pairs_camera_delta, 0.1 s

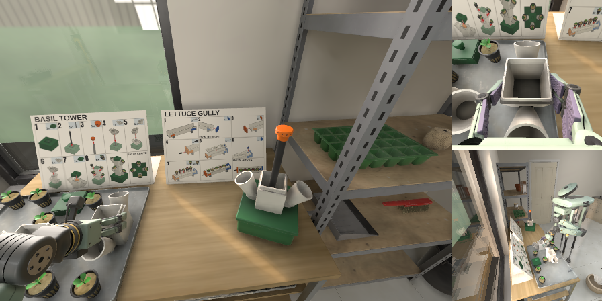R -347 209 532, -7 16 98, 100 -6 8, 80. Base. Head -18 36. Camera 1363, 0 -81 -59

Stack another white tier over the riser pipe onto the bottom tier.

position x=+0 y=-7 z=-5 grip=-10 | base forward=+0 left=+0 turn_left=+0.0
